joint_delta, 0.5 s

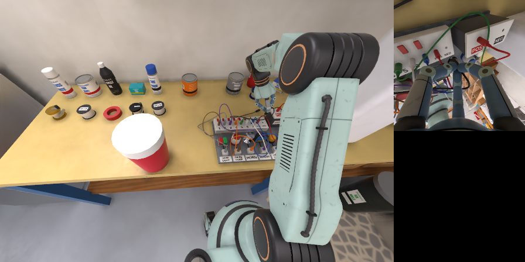R joints 9 35 82 -30 75 132, 491 -205 148, -30 -44 -84, -55 -64 54, 4, tips 0 -14 146, 7 0 143, -9 0 144. Torso joints 317. Base. Head -5 55. Camera 41 204 639, 57 -5 -82, -9 -100 0

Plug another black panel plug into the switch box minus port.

R508541490499504499496t500504498i487497492m515497491
